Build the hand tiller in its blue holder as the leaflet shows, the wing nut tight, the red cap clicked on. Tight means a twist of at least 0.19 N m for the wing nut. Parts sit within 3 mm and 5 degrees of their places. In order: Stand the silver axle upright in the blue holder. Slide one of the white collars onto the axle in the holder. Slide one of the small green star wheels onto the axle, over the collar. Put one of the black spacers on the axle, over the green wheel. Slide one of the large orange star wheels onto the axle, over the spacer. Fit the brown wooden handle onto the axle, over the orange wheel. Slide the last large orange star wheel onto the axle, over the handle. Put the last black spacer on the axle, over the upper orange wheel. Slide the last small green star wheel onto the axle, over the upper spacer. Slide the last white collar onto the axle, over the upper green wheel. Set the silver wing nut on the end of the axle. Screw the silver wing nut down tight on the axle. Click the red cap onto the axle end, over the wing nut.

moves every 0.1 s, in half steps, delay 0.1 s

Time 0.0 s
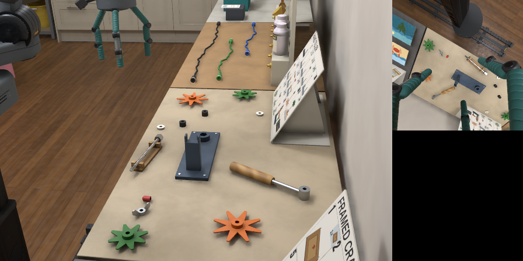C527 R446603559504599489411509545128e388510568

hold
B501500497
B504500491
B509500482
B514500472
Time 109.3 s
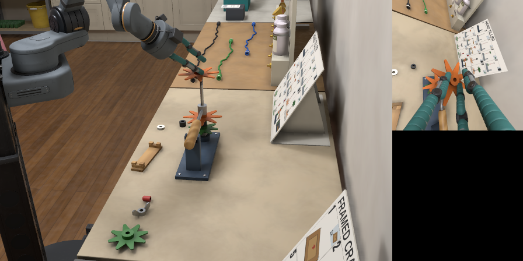C527 R495628611563565543554424536034e420537609

R500500500
hold
hold
hold
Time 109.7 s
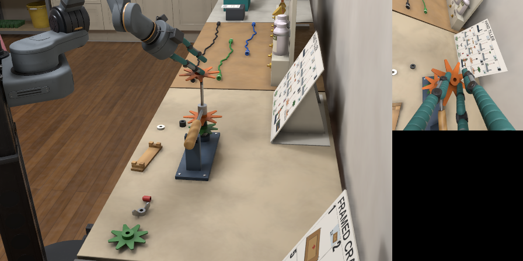C527 R495628611563565543554424536034e420538609

hold
R502496501
R503492499
R509490496
R517488493
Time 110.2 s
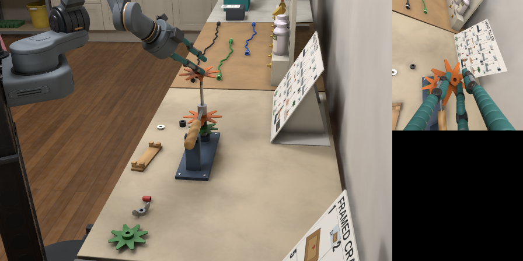C527 R495627611563565543554424536034e420537609

R527492492
R535496489
R538498489
R535496489
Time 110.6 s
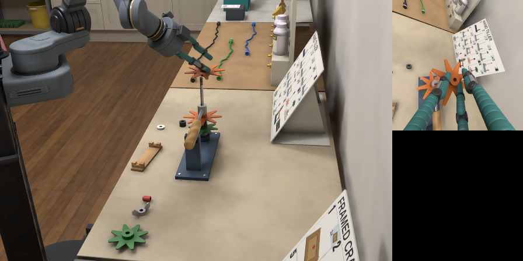C527 R500625610563565543554424536034e423538608

R525496491
R516498495
R507500499
hold
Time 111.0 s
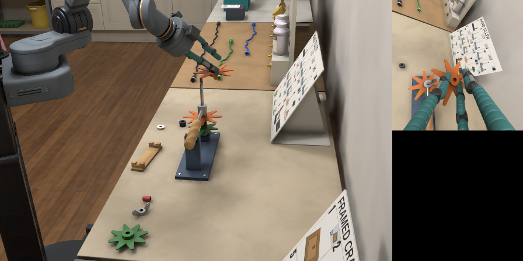C527 R506625608563565543554424536034e427539607

hold
hold
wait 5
R492500502
R481502506
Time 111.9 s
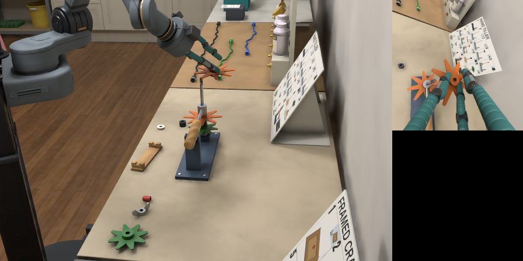C527 R507625608563565543554424536034e427540607

R469502511497500501500
R460504515
R462504516
R468506512498500504500
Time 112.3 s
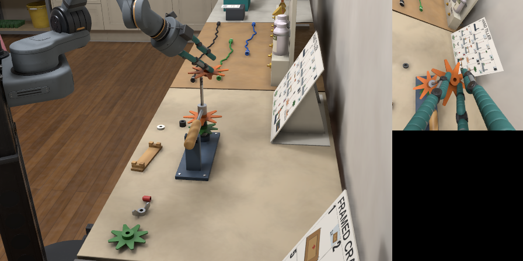C527 R501626610563565542554424537034e423538609

R481506506
R492504502
hold
hold
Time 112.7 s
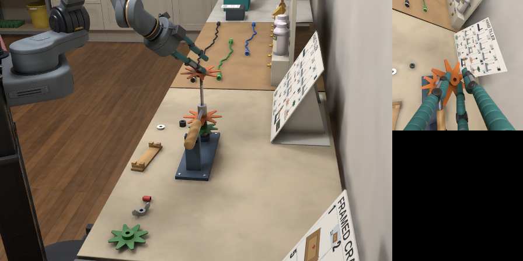C527 R496627612562566541555425538034e420536610

R500500500
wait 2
R503504499
R504508500
R504510500
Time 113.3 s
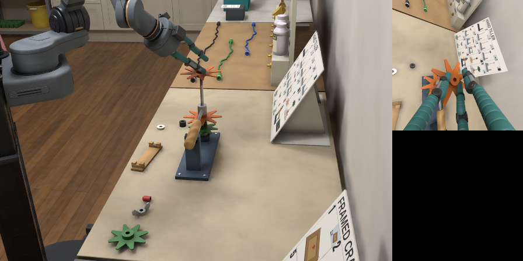C527 R496627612562566541555425538034e421537610

R500512500
R498510499
R498506499
hold
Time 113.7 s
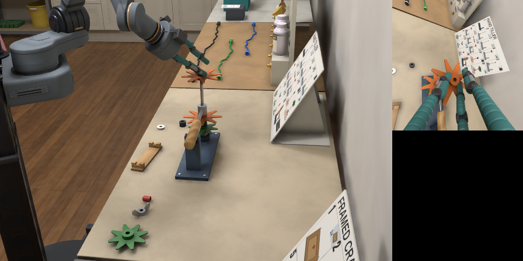C527 R497630612562566542555425538034e422538609

hold
hold
R500506500
R500514500499500502500
R502526501494500506500
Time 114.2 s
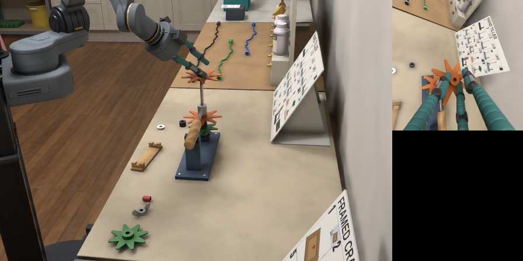C527 R497630612562567541555425538034e422538609

R501534503491498513500
R503540504486500522500
R504542502483500527500
R504540502480500528500
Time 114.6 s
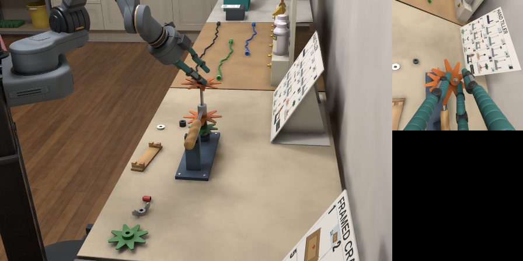C527 R497637612555574538561433542034e426539610

R504536502480500528500
R503532504480500528500
R504526502480500528500
R504522502482502525500
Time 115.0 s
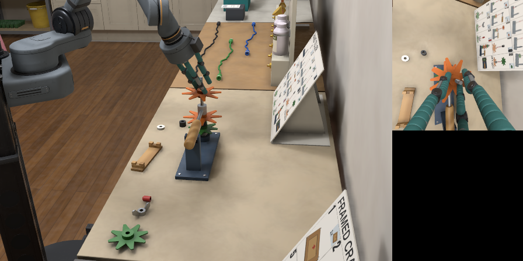C527 R498645613538589526573454551034e433539614

R504520502486502522500
R502520501490500515500
R500522500493500508500
R500516500
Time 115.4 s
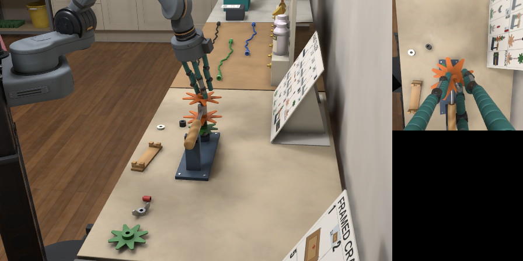C527 R499650613523596515579472555034e440540617

R500510500500500500517
hold
hold
hold
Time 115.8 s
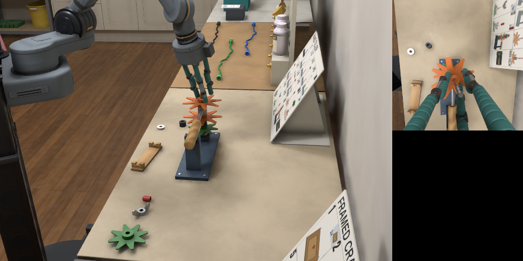C527 R499653613522596514579474555039e442542617

hold
hold
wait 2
R500492500
R498480499
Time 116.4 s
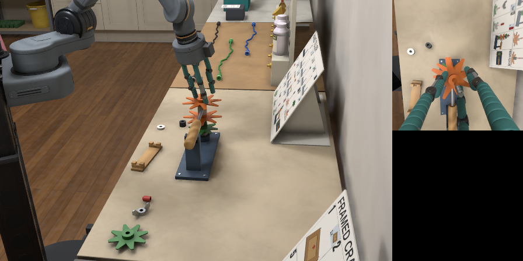C527 R499652613522596514579474555051e442542617

R491466500
R479460505
R454470509
R432486513
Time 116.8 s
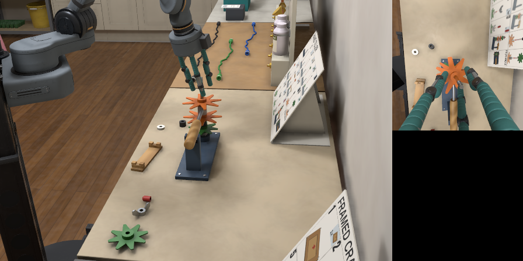C527 R495645613523596514579473555051e437538619

R414502517
R407512520
R419524524504498497500
R439534533508494493488
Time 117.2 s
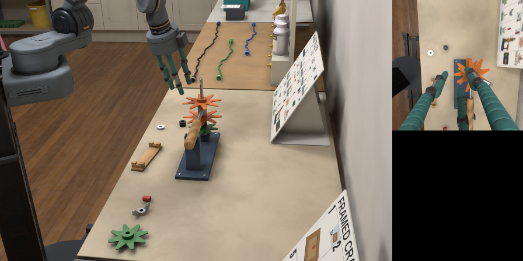C527 R477646617524596515579472555051e425532623

R465550540514490487500
R487560545518486483500
R499566547520486479500
R505566550521486477500
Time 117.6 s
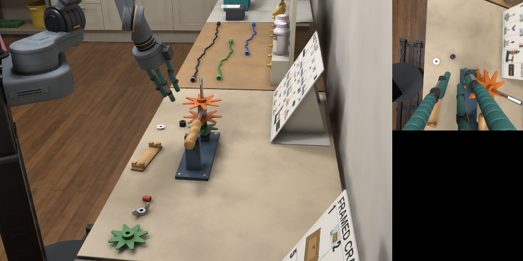C527 R471657626532591528571458557039e422537621

R505566550520486475500
R506566548520486475500
R507562547520486475500
R506558544520486476500
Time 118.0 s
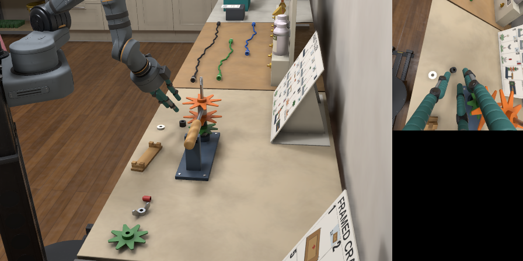C527 R471672636542579545556438555039e424555614

R504544534514490483500e515572476
R503528524508494489500e517546484
R502512513506498494500e513522489
hold
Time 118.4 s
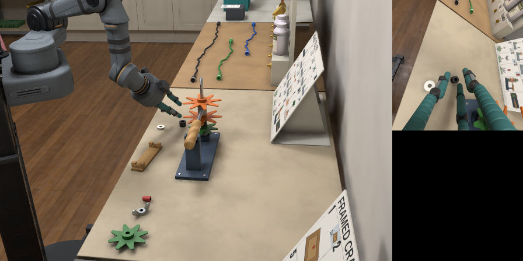C527 R472680643547569555545428552039e428571608

hold
R500500500
hold
hold
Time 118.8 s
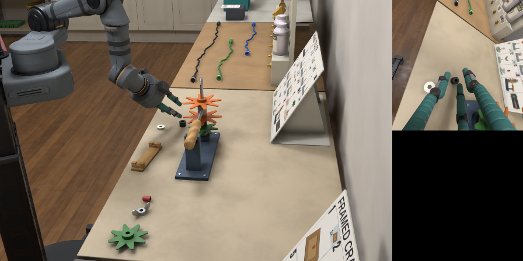C527 R472680643548568555545427552039e428572607

hold
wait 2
R506506501
R512514502
R520524502
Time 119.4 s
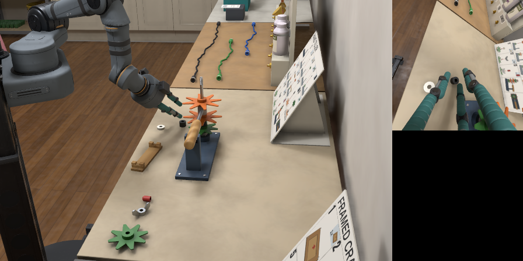C527 R473681643548568555545427552039e429572608

R525530500498500499500
R522532501
R514528499
R507520499
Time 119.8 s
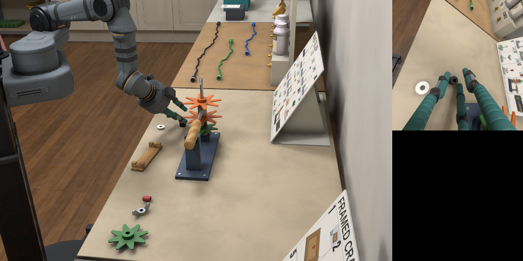C527 R477687643547568555544427552039e433578608

R503512499
R500506500
hold
hold
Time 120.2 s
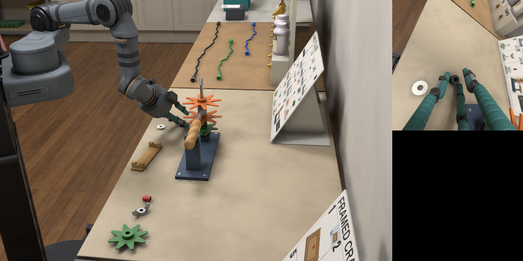C527 R478690643548568555544427552039e434581608

R500500500500500500486
hold
hold
hold
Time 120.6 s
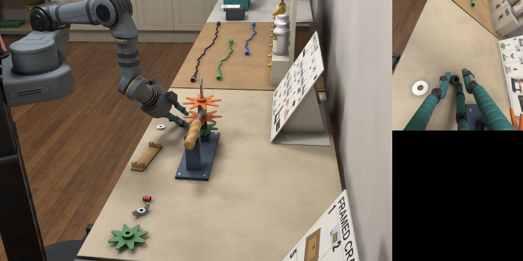C527 R478690643548568555544427552031e434581608

hold
hold
R500490500
R500476500
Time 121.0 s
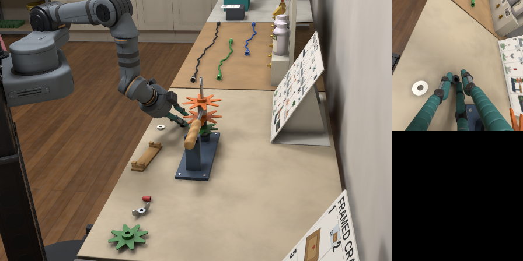C527 R478690643548568555544427552027e434581608

R501454494
R506434489
R511416479
R516406475
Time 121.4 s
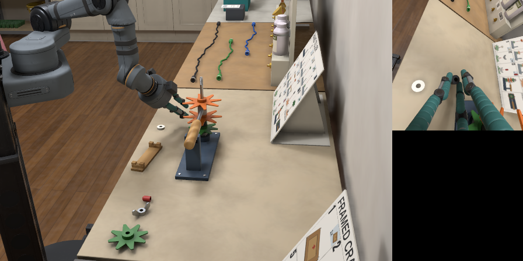C527 R479678642548569555544427552027e432572609

R519402469
R520402468
R521400466
R521400466
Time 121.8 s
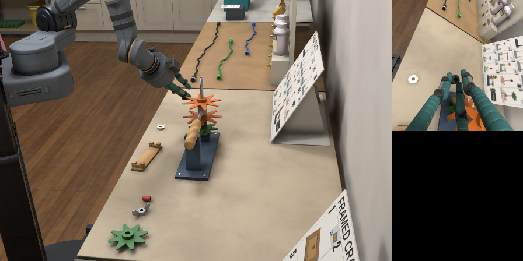C527 R483657635548569554545428553027e427555610

R519400465
R519402465
R522406464
R525414459
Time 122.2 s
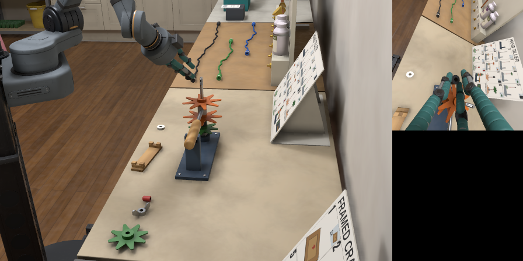C527 R487636628548569554545428553027e422542612

R531440446
R539470432
R544496422
R545512420
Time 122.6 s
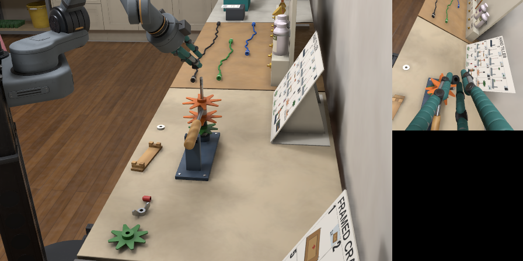C527 R494625615547569555545428553027e423539609

R534514437
R522510460
R509504482
hold
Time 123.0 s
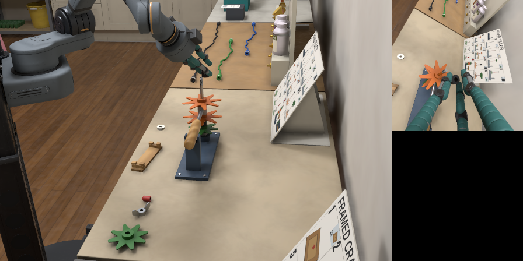C527 R500628604547569556544427552027e431544598

hold
hold
hold
hold
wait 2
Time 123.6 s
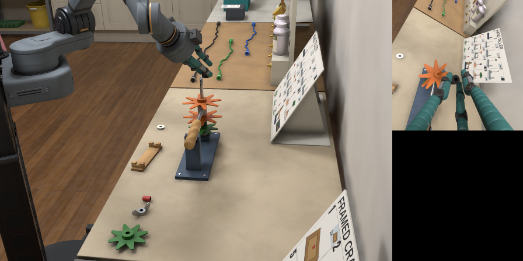C527 R500628604548568555544427552027e431545598

hold
R494502511
R489504521
R484508534
R482510538
R488508527
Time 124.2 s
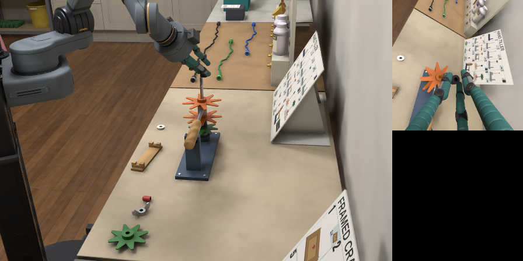C527 R498628608548568555544427552027e429544601

R493506512
R498504504
hold
hold
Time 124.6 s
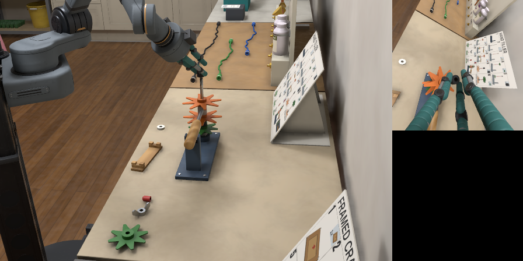C527 R496630611548568555544427552027e428543603

hold
R502504501
R504508500
R504510500
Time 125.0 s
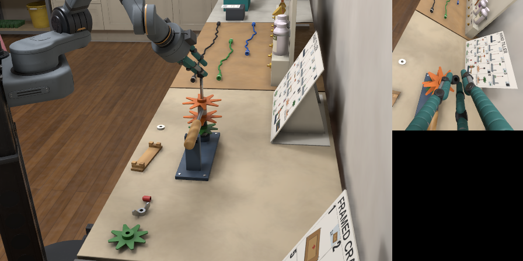C527 R496631612548568555544427552027e428543603

R500512500
R498512499
hold
R500502500
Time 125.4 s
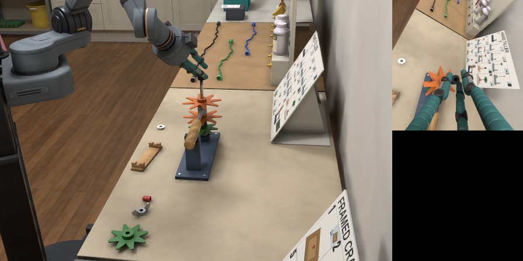C527 R497633612548568555544427552027e429544602

hold
hold
R500504500495500504500
R502508501492500507500
R503516504486500513500
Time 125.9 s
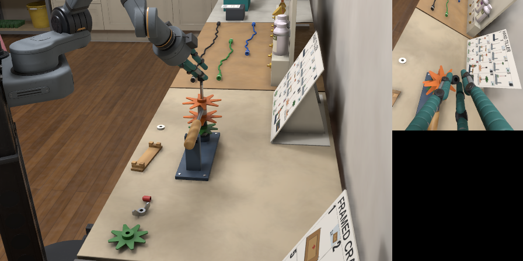C527 R497633612546570554546429554027e429544603

R501524503481500519500
R503526504475500521500
R503528504475500521500
R501532503474498522500
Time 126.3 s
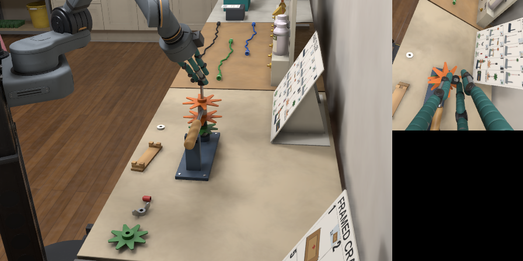C527 R497637612537583543554444563028e432543608

R503538504474500522500
R505532503475500521500
R503528504476500519500
R502526501481500515500
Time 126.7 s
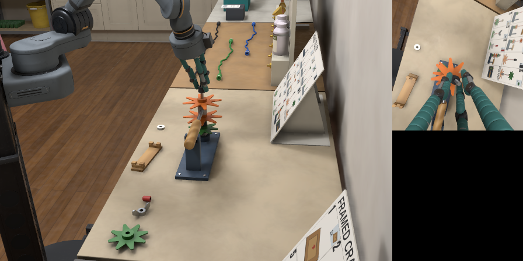C527 R498645613522594527561465571027e437543615

R502524501488500509500
R500518500
R500510500497500501517
R500504500
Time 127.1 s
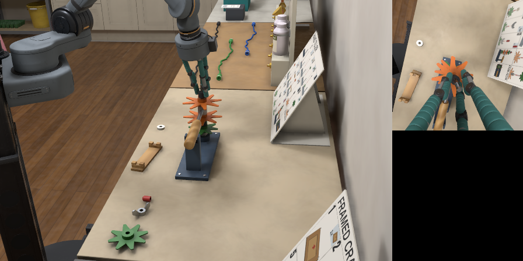C527 R498649613516597519563475574027e441545618

hold
hold
hold
hold
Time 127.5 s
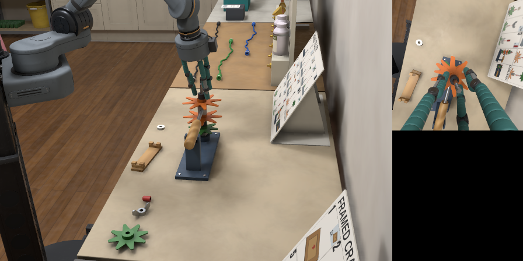C527 R498649613517597519563475574044e441545618

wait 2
R500492500500502500500
R501480498501504498500
R499466490502508496500
R496460478501512494500e470486500
